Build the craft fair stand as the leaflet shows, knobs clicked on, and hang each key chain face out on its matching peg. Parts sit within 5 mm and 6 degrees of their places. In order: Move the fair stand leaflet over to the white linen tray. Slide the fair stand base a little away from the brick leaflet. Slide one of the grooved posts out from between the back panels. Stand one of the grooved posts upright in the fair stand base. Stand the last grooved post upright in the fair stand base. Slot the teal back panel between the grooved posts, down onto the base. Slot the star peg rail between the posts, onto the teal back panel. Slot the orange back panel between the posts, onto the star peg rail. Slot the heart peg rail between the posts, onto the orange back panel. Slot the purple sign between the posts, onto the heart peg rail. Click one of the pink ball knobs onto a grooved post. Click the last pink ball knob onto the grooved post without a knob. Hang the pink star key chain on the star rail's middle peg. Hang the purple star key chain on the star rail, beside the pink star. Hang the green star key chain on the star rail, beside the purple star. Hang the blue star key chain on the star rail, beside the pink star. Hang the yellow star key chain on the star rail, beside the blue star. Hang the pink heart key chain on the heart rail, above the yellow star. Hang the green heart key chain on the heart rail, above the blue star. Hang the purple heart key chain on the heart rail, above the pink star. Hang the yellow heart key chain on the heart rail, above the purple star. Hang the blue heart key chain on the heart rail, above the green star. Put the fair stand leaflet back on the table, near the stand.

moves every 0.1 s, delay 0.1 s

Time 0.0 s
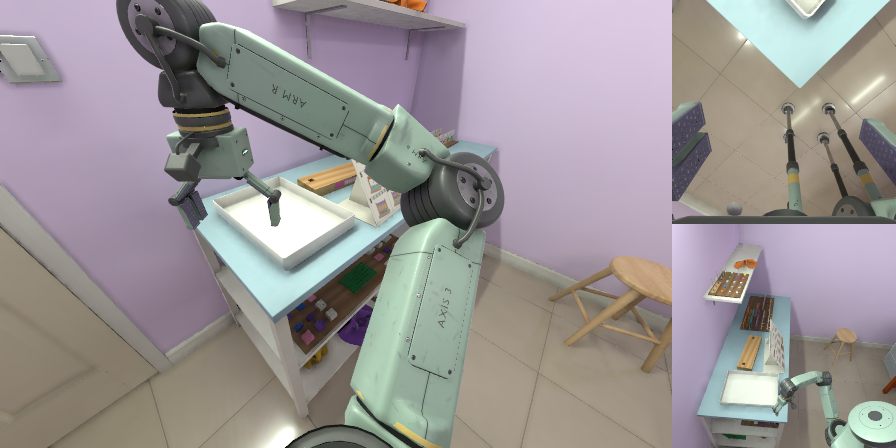C536 R459555327500600500600500497120e537537315 E502536

hold
R500498500
R500492500e500492500
R500485500e500484500
R500479500e500479500
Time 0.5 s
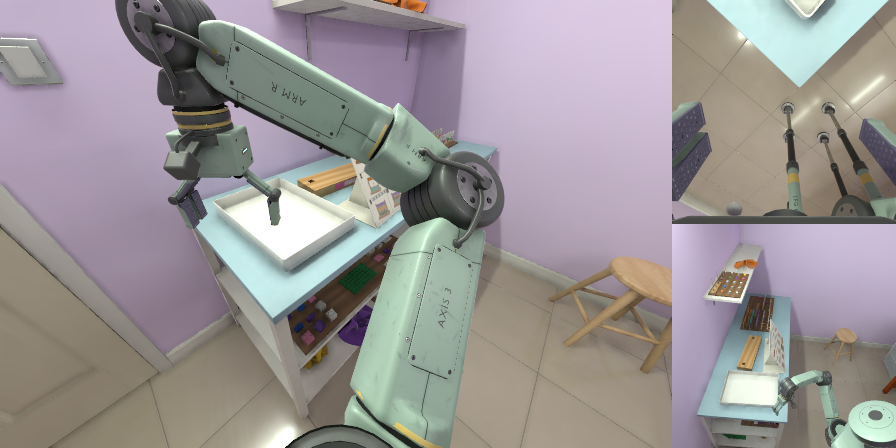C536 R459555327500600500600500497120e537537315 E502536

R500474500e499477500
R500474500e498477500
R500477500e499478500
R500479500e500479500
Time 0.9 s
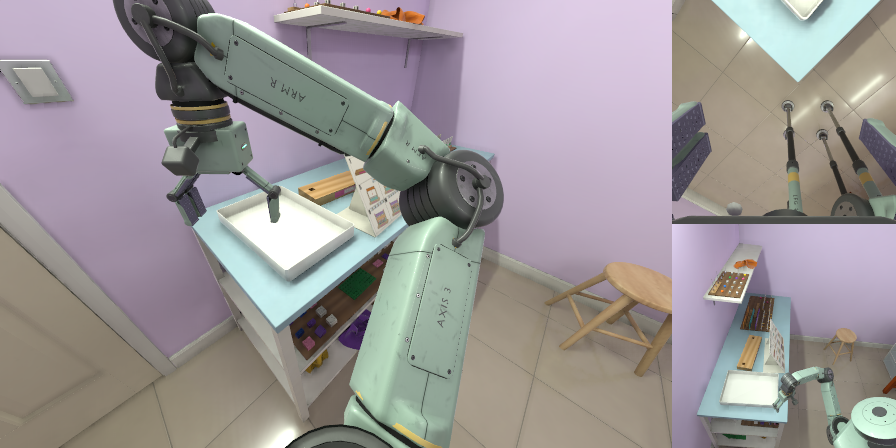C536 R459553327500600500600500497120e537537315 E502536

R500481500e500479500
R500480500e500479500
R500479500e500479500
R500480500e500479500
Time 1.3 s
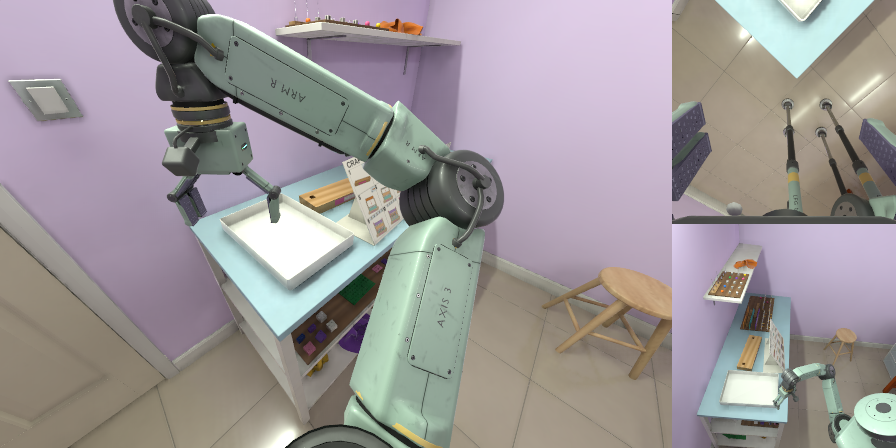C536 R459553327500600500600500497120e537537314 E502536

R500483500e501480500
R500490500e502486501
hold
hold
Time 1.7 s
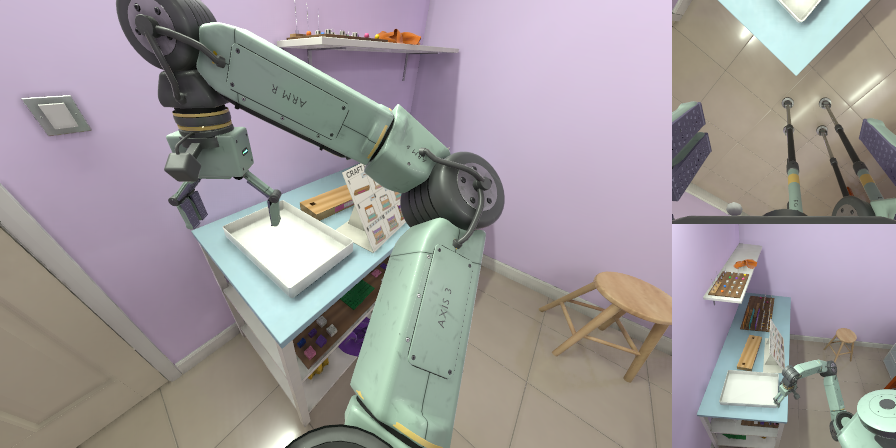C536 R459555327500600500600500497120e537537315 E502536

hold
hold
hold
B501499502
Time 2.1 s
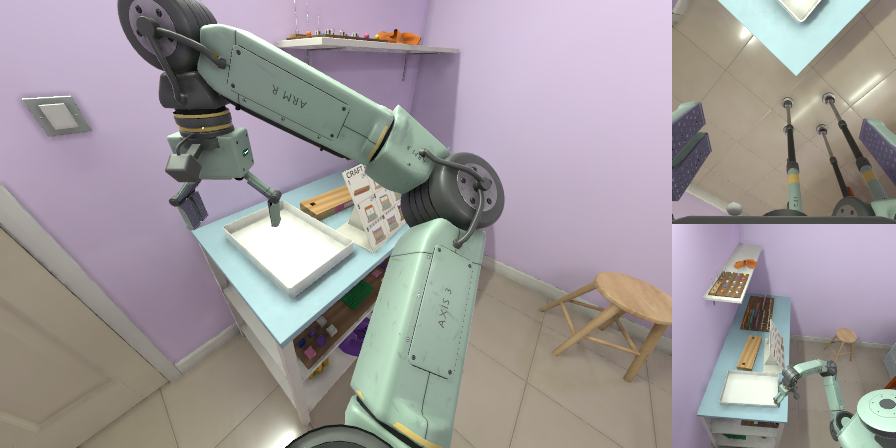C536 R459555327500600500600500497120e537537315 E502536

B503496508
B507492517
R500500500 B512487528
B517482539
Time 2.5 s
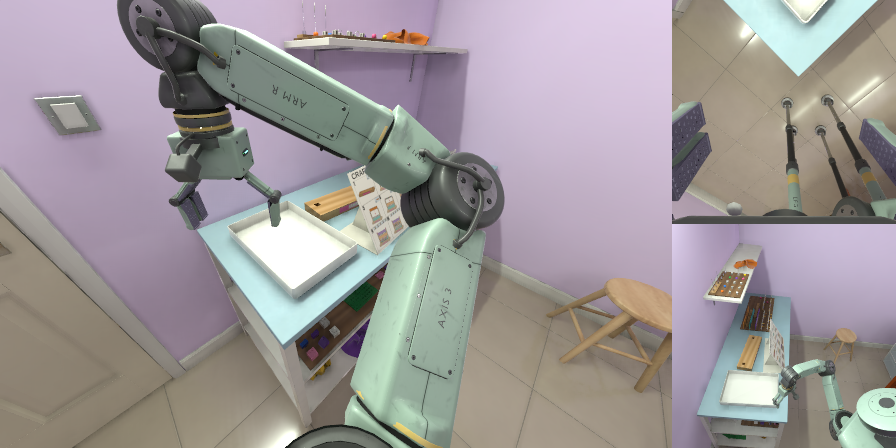C536 R459555327500600500600500497120e537537315 E502536

B521478548
B524476555
B527473563
B529471567
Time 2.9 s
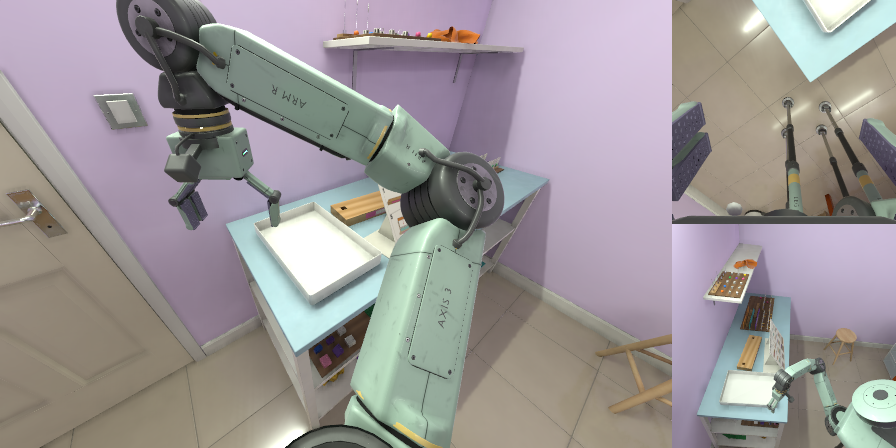C536 R459555327500600500600500497120e539537313 E502536

B532468573
B534467575
B533467575
B533468574
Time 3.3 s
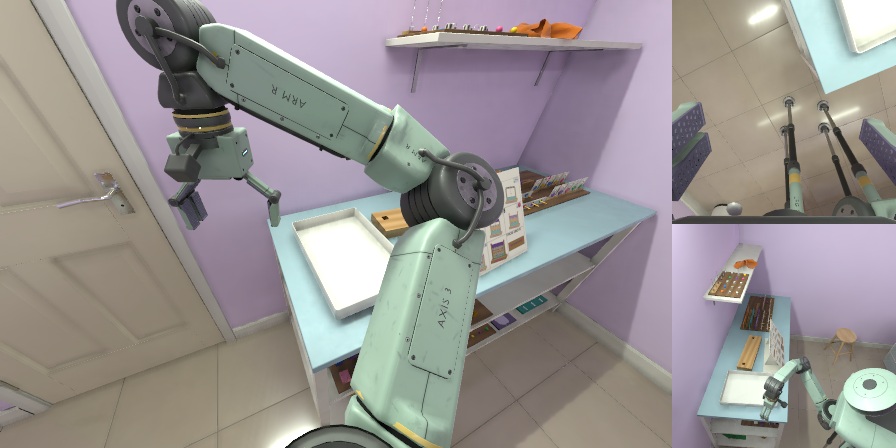C536 R459555327500600500600500497120e539537312 E502536

B533468574
B531469570
B529471567
B525474559
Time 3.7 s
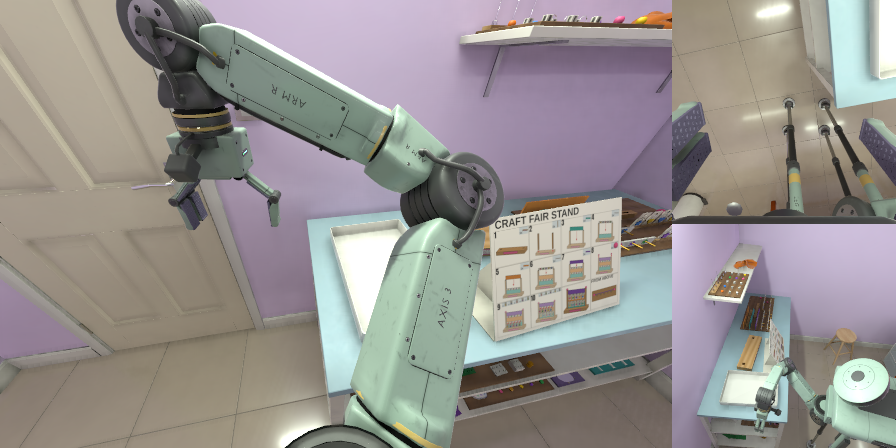C536 R459555327500600500600500497120e538537312 E502536

B523477553
B518481543
B515485534
B510489524
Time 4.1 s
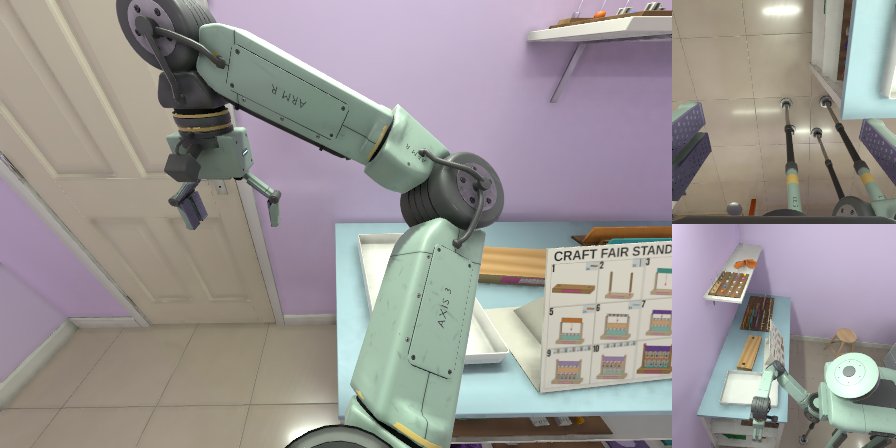C536 R459555327500600500600500497120e538537313 E502536

B506493514
hold
hold
hold
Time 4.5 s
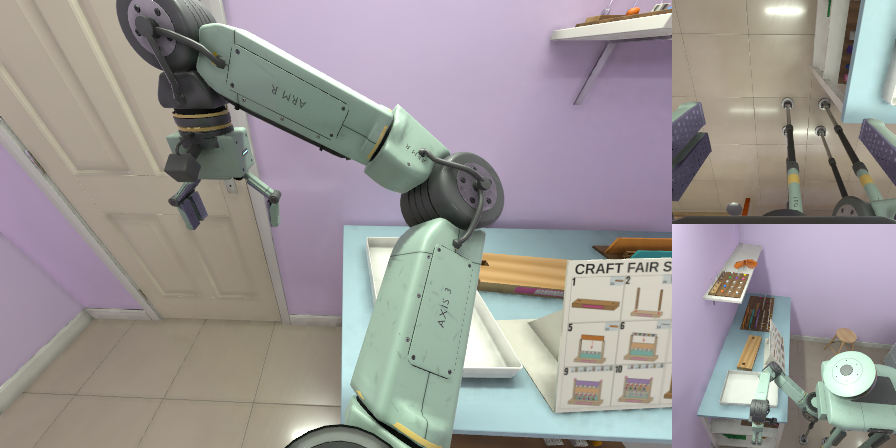C536 R459555327500600500600500497120e537537315 E502536

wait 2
E495501
E476503
E446506
E412510
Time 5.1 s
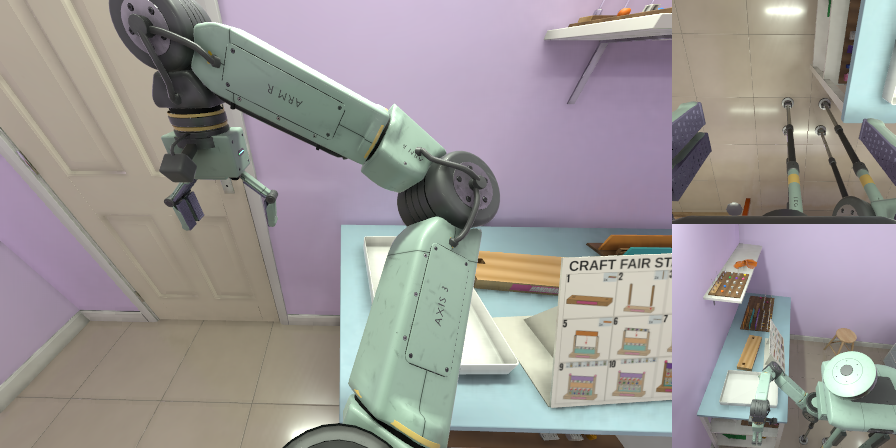C536 R456555326500600500600500499120e535537316 E500536

E383513
E366515
E363515
E374514
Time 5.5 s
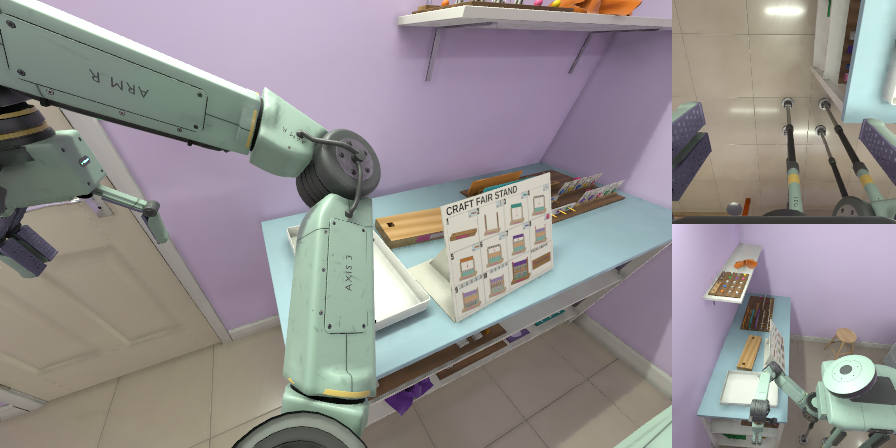C539 R418554297500600500590500543120e493536323 E474539

E398512
E431508
hold
hold
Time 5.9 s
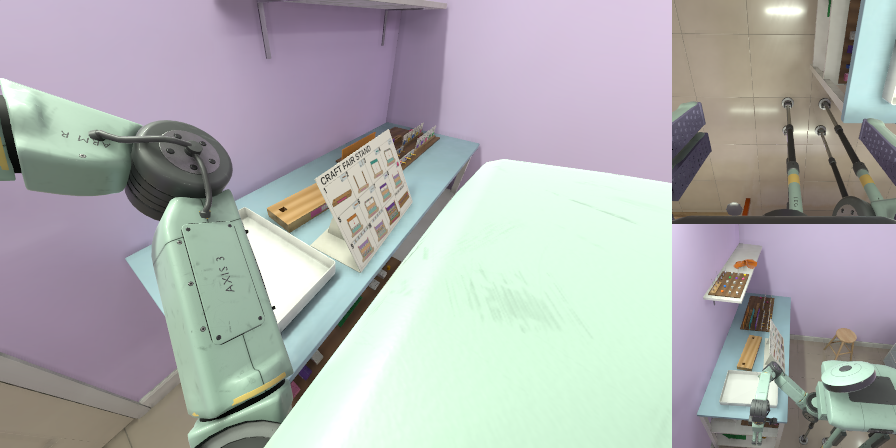C542 R395553252500600500560500580120e450535309 E447542

hold
hold
hold
hold
R501498499499500500460
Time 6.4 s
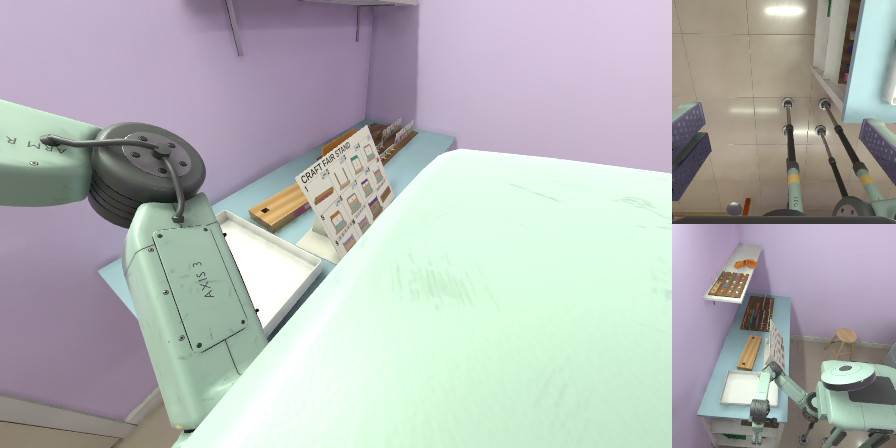C542 R394553246500600500556500583120e446535307 E444542

R506490496494500501460
R511480492488501501460
R517470488481501501460
R523462486476501501460
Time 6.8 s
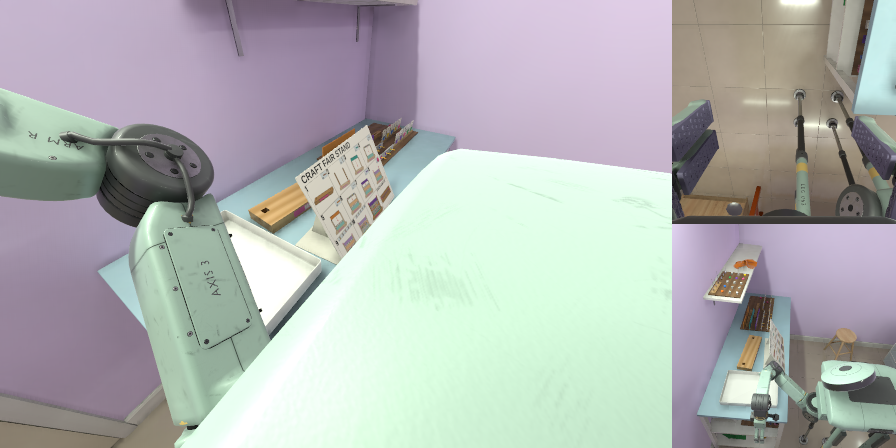C542 R398547244499599487557511582107e448535308 E444542

R528457492473500500460
R532455499473499499460
R535454506473498498460e517518516
R537455513473497497460e517519516
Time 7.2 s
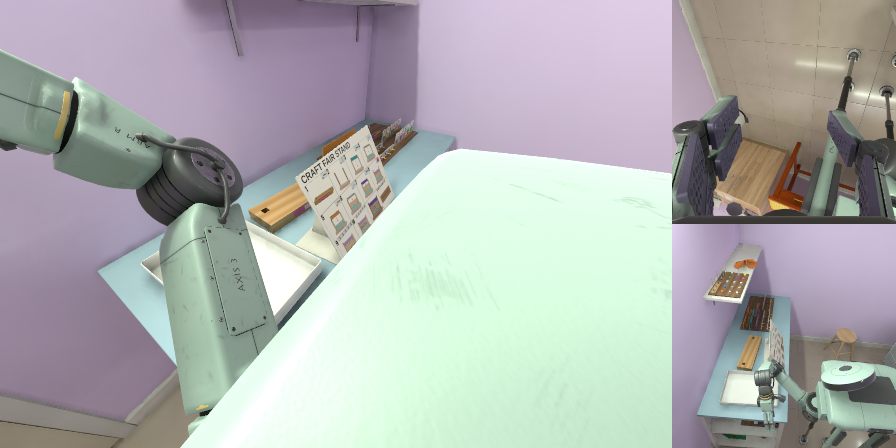C542 R413525242498584446556546569066e455543315 E444542

R539457521473495496464e514523515
R540458528474493496500
R539460532475491496500
R538463534475490495500
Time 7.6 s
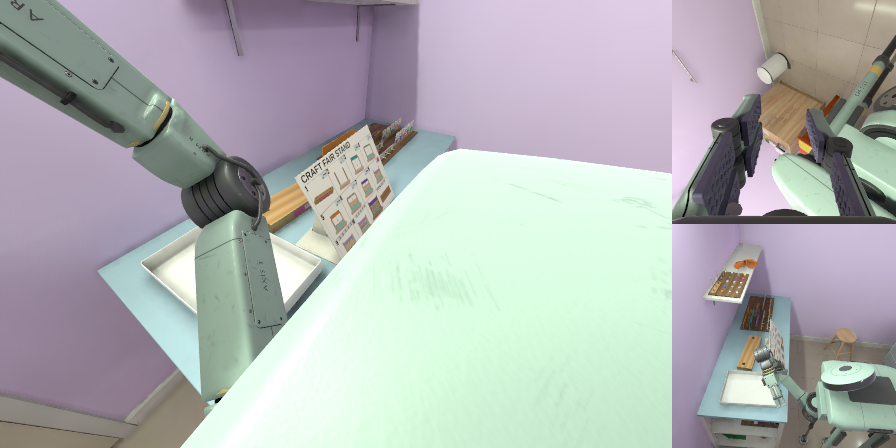C542 R430506253508558419553567552030e460552321 E444542

R537465538475488495500e502523508
R535468542476486495500e498521505
R533471544478484496500e492519502
R531475546480482496500e490517500
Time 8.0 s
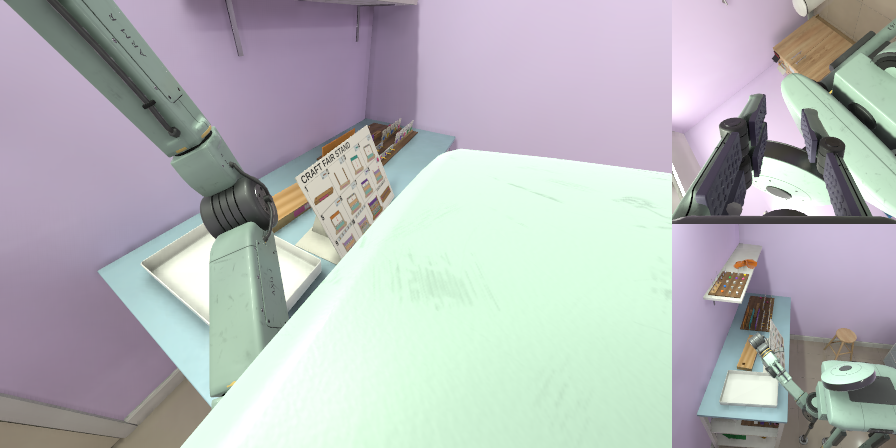C542 R444494268525529407549578537030e461560323 E444542

R530478549481480496500e488514499
R529481553481479496500e486515498
R526485555483478497500e483512496
R525490559485476498500e483510495
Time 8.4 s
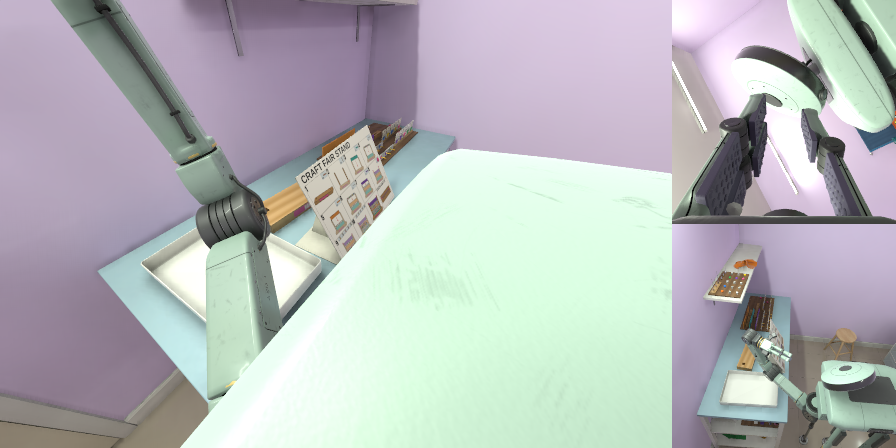C542 R457485290551501414544585527030e456566323 E444542

R524496559488475500500e483507494
R523501560490475501500e484505494
R521507561492475503500e485503494
R520513562494475505500e485503493
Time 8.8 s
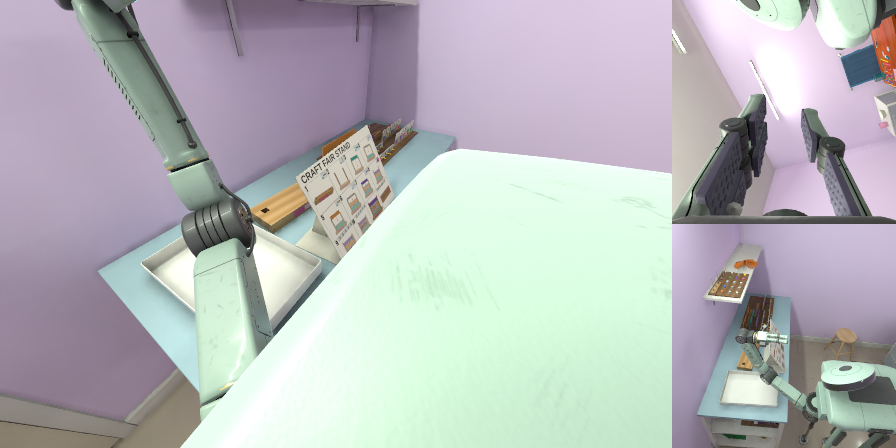C542 R468483316578489438534590526030e450569321 E444542

R520519560496476506500e478505490
R518524557498478508500e479505489
R516530557500479510500e480501489
R516534555502481512500e483499489
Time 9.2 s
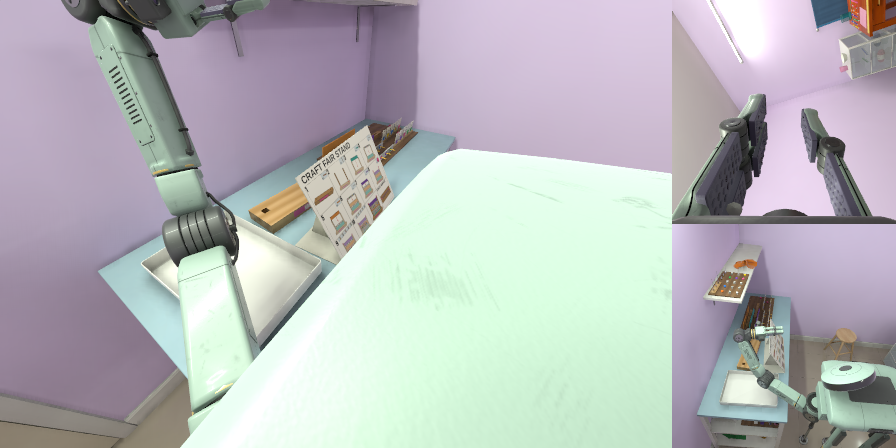C542 R477493342594495467515594530030e443571318 E444542

R514538552503482514500e484498489
R513542550504483515500e488498493
R511545547505485517500e491497494
R510548545505487519500e493496494
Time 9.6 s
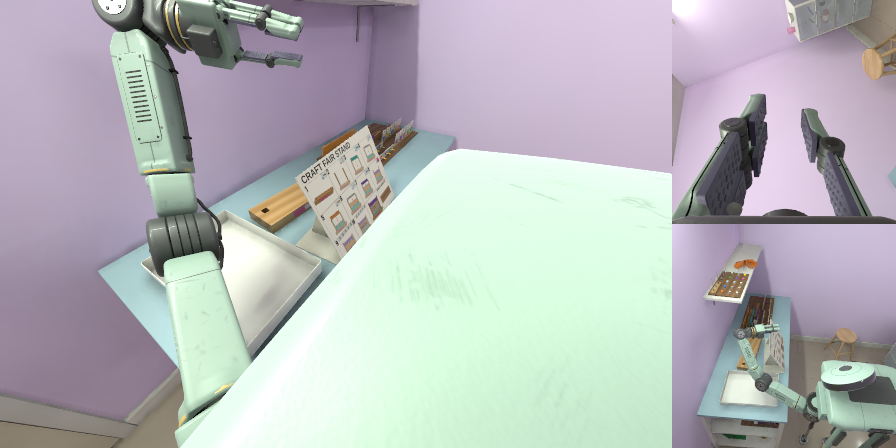C542 R484513367598520494484592535030e436569314 E444542

R507550543506488520500e495496496
R505552541507490521500
R502552538508492523500
R499553536508493525500
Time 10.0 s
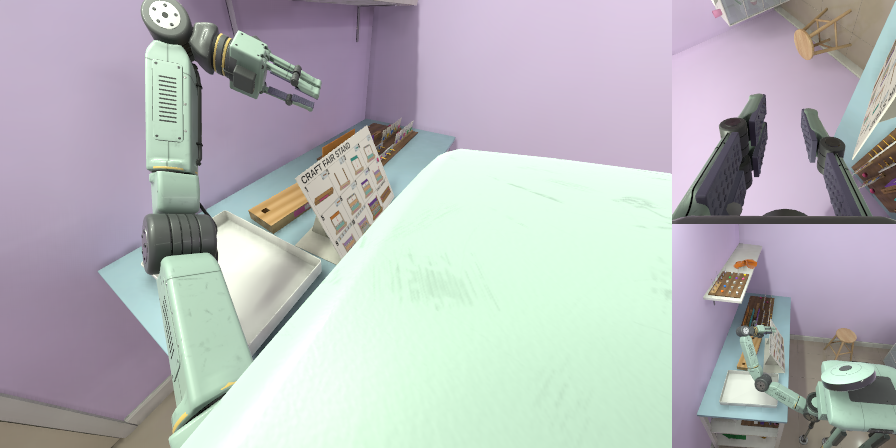C542 R487536385587549510451578539030e436568313 E444542

R496549532508495524500
R495545528507497523500
R496535521506498518500
R497522513504498512500
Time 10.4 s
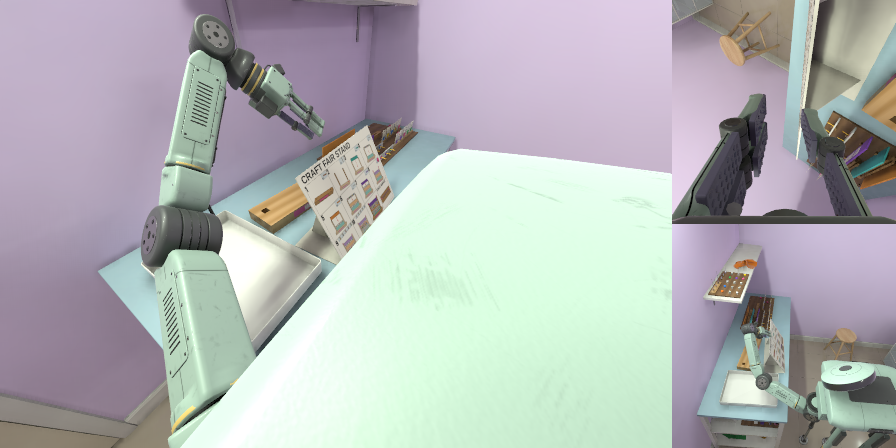C542 R485554396568571519429557543030e438567314 E444542

R497510506
R499502502501499502500
hold
hold
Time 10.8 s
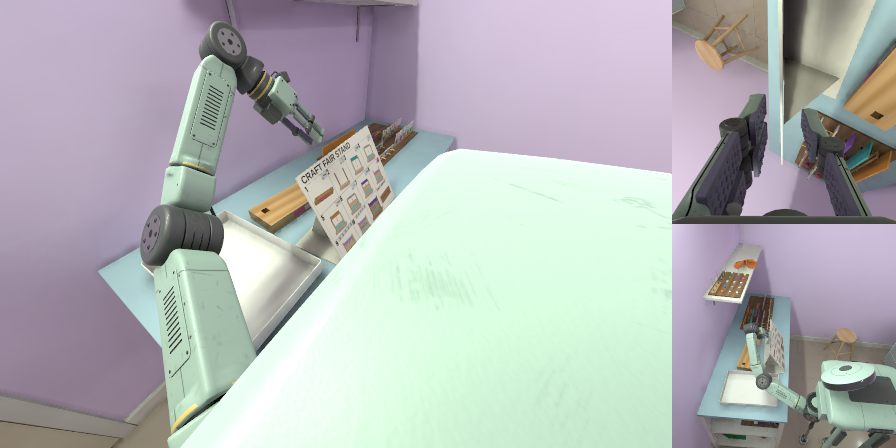C542 R485558399562575522425550543030e438567314 E444542

R506510497500501500500
R512520496e497522501
R514523498
R515521500
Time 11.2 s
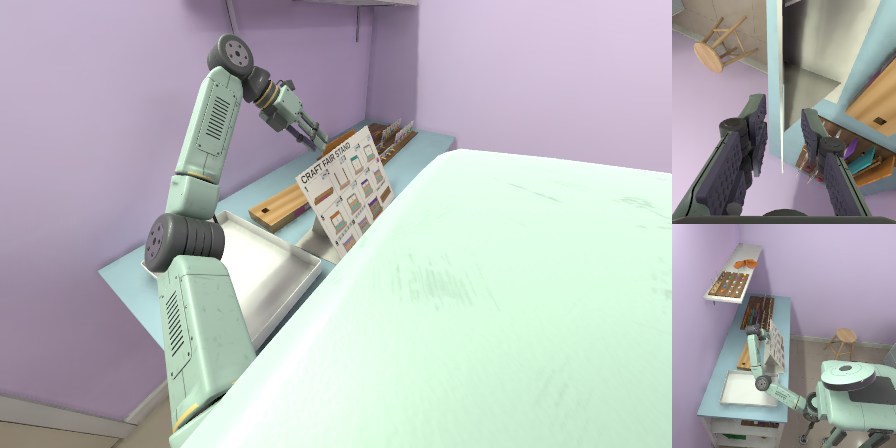C542 R488563398562575522425549544030e437571314 E444542

R514519502
R514518504
R513516505
R511512504
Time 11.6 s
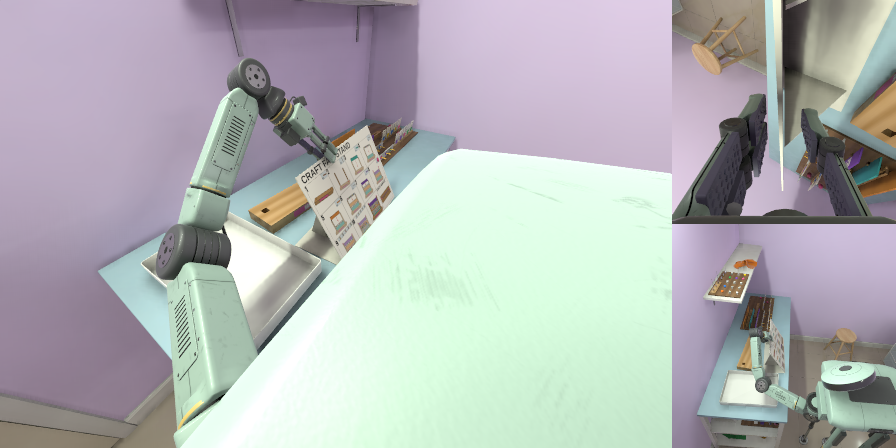C542 R495572399562575522425549544030e438579315 E444542

R506508502
hold
R500500500
R500499500500500500470
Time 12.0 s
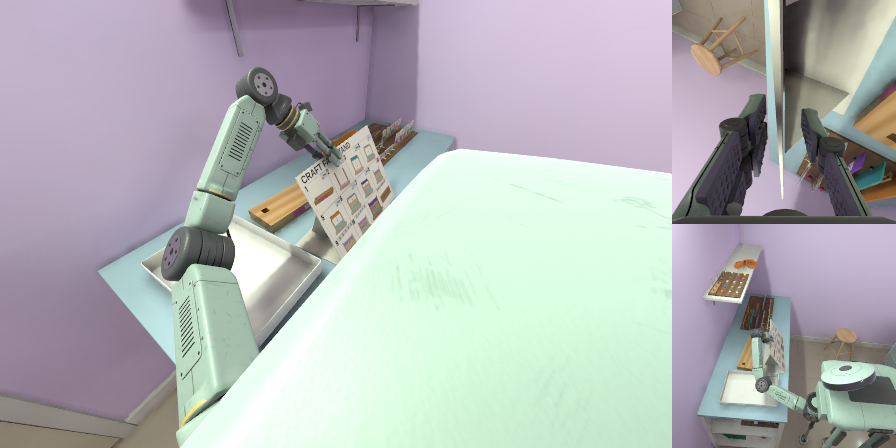C542 R496574400562575522425550544030e438580316 E444542

hold
hold
hold
hold
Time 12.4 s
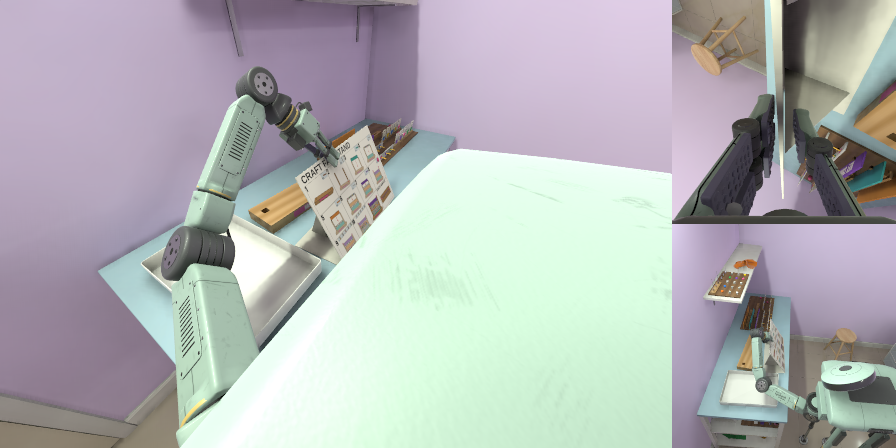C542 R497574400562575522425550544012e438580316 E444542

hold
hold
hold
hold
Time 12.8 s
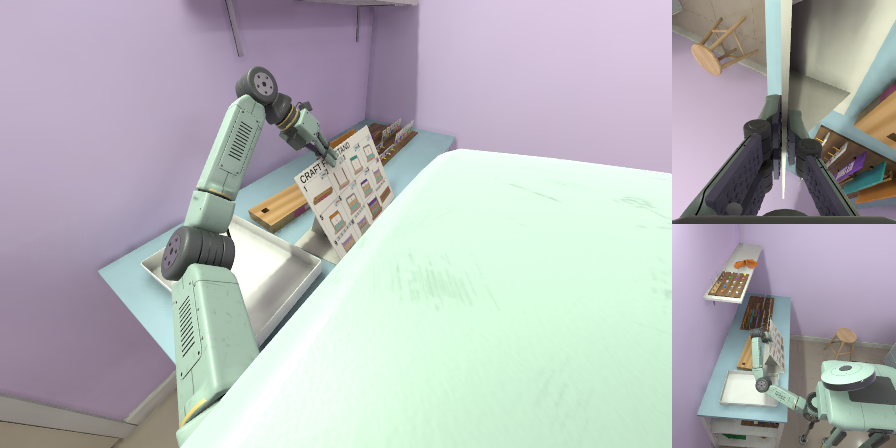C542 R497574400562575522425550544003e438580316 E444542

hold
R500486500
R498470498
R493456489
R485453480
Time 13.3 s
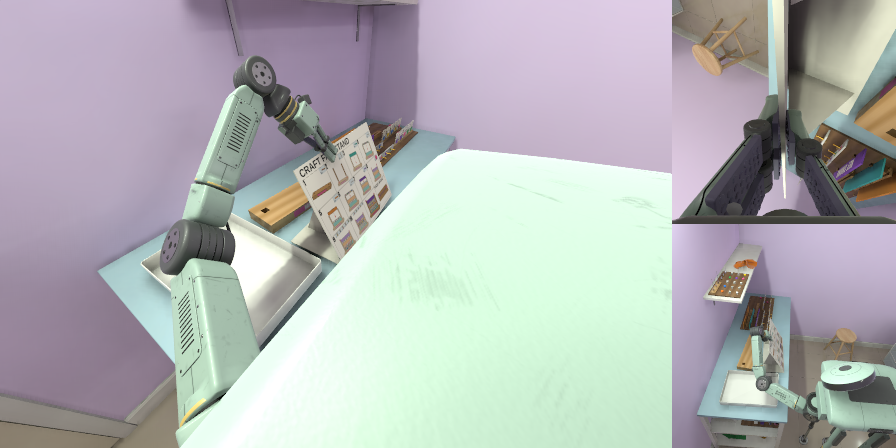C542 R496568400562576521425549543003e440575316 E444542

R474465469
R467482459501501499500e461496471
R463494453e453500462
R461498450e454501457
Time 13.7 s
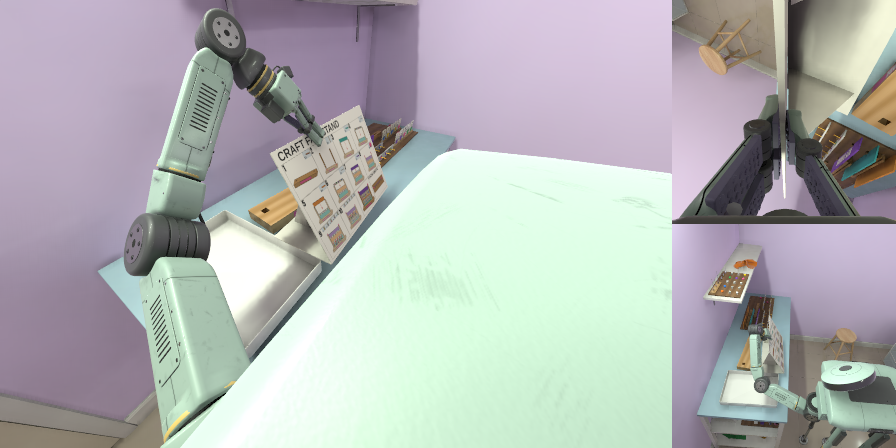C542 R486553387562576522425549544003e430568309 E444542

R461499450500501499500e458501454
R461500451500502499500e463500452
R460499449e465497445
R461499450e472499450
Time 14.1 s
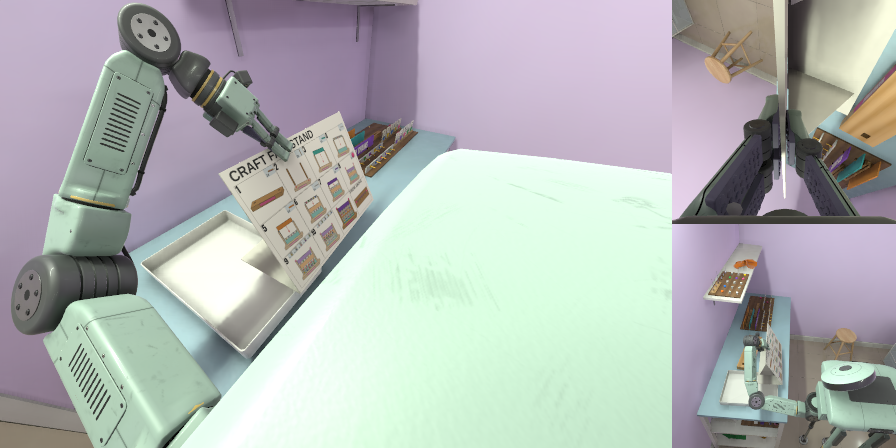C542 R469553365562575521425549545003e411568288 E444542

R460499449500501500500e476497447
R461500450e480492443
R459500449500501499500e484492441
R460498450500501499500e489492442
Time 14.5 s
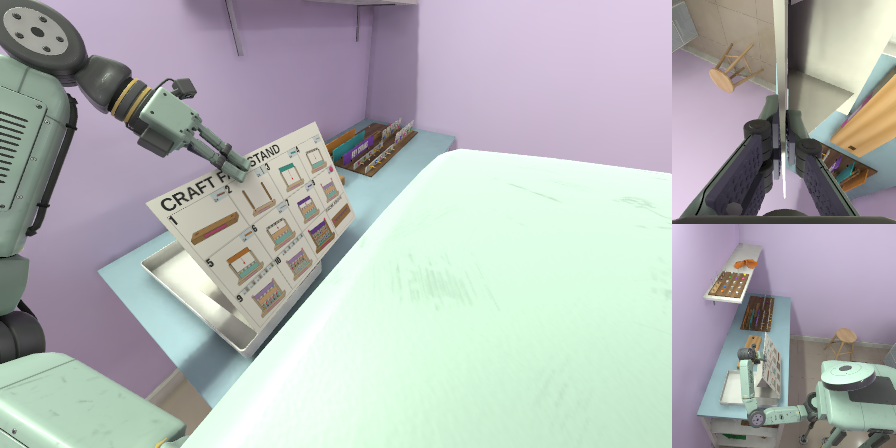C542 R452553343562576520426549546003e400566264 E444542

R463499453500501500500e494490444
R466499456e498491449
R473499466e501492460
R482500478500501499500e502492473
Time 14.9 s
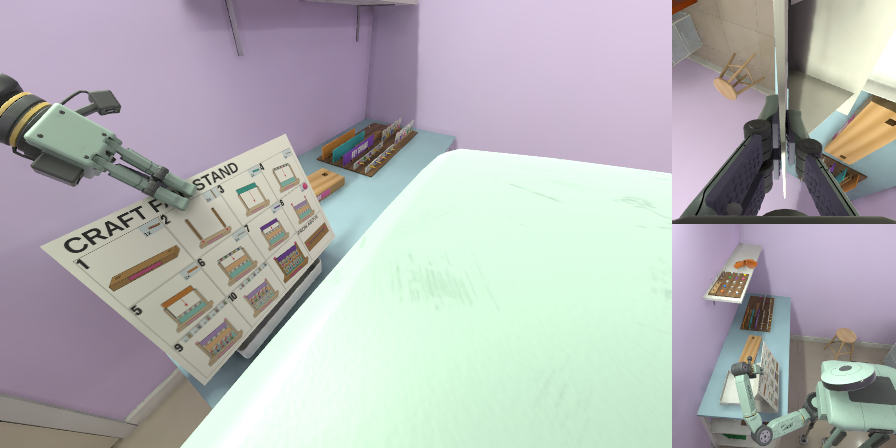C542 R435552322562576520426548547003e397563240 E444542

R491500489e502493485
hold
hold
hold
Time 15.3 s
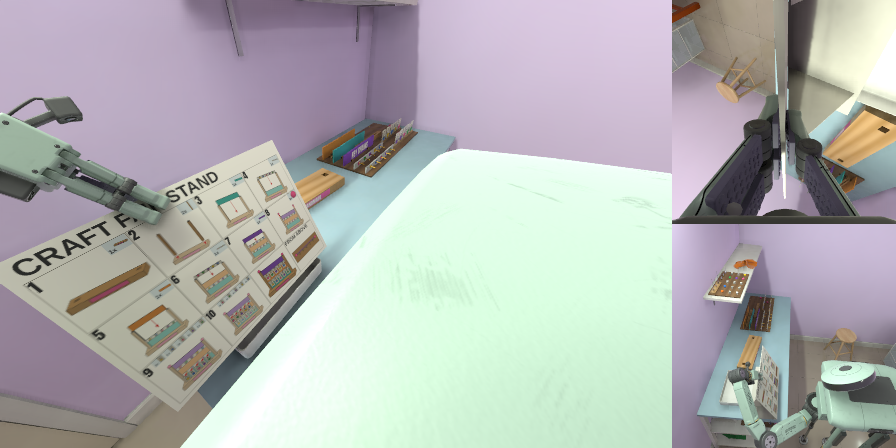C542 R431553316563576519427549547003e398560232 E444542

R501508500
R503516499
R502516499
R501511499500500499500
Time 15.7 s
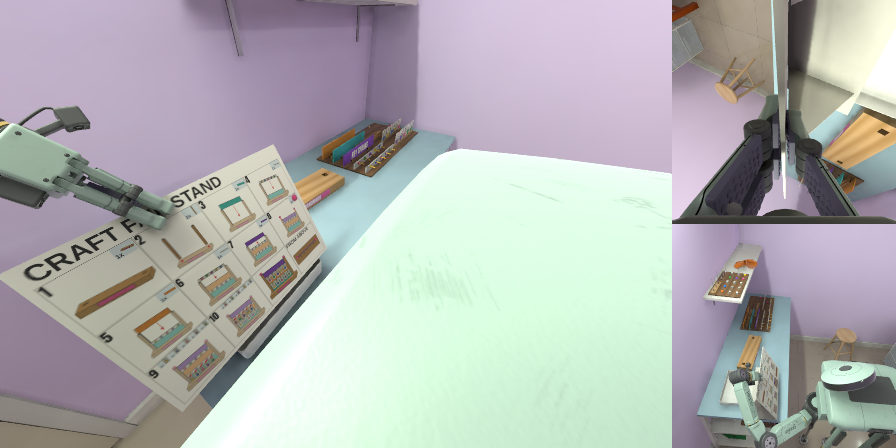C542 R431556316562576519426549547003e397563231 E444542

R500509500
R500508500500500500524
R500505500
hold
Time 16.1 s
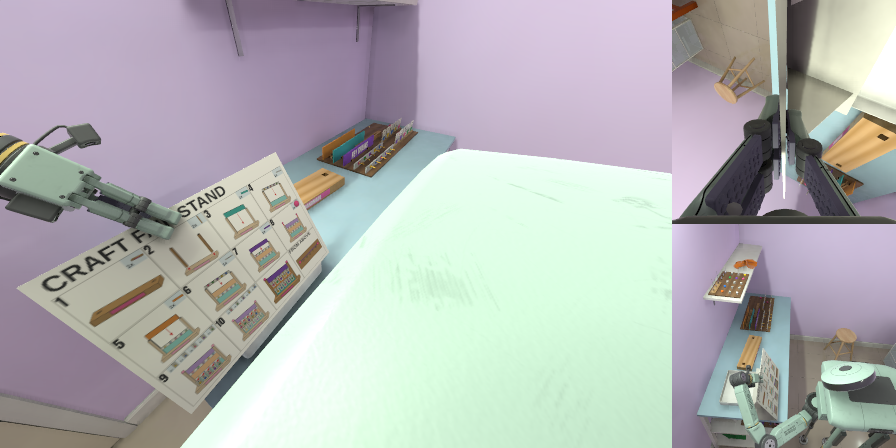C542 R431561316563575520427549547005e397566230 E444542

hold
hold
hold
hold
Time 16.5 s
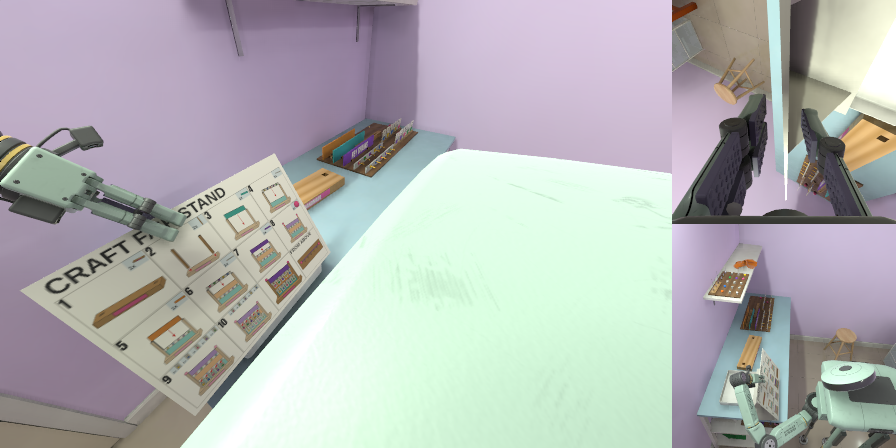C542 R431561316563576519427549547030e397566230 E444542

hold
R491489497
R480477494500499500540e504480497
R469468489499497501540e510463488
R462467484498493502540e512460485
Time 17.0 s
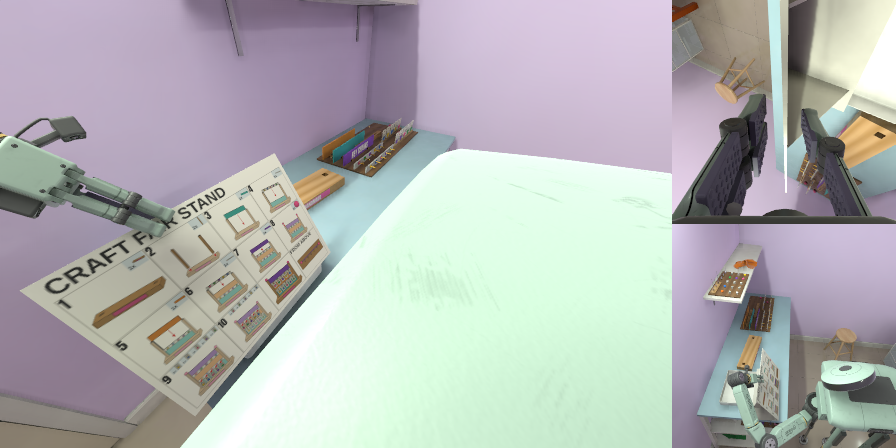C542 R426555315562576520426549546031e399557228 E444542

R457479479497488504540e510474482
R454498477496485506540e508489477
R450514475495482506536
R449524475495481506500
